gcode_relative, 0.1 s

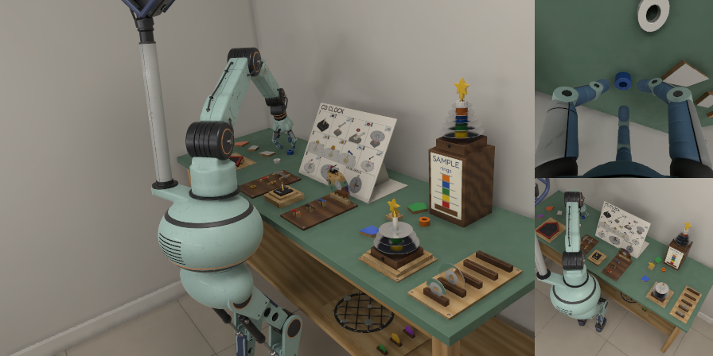R 605 279 47, 27 12 -96, 9 99 15, 46, tips 0 -31 147, 26 15 146, -27 16 146. Base. Camera -850 -1127 742, 62 68 -39, 68 -71 -15

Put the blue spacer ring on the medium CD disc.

G91 G1 X0.0 Y0.0 Z0.0 A0.0 B0.0 C0.0 S45.6
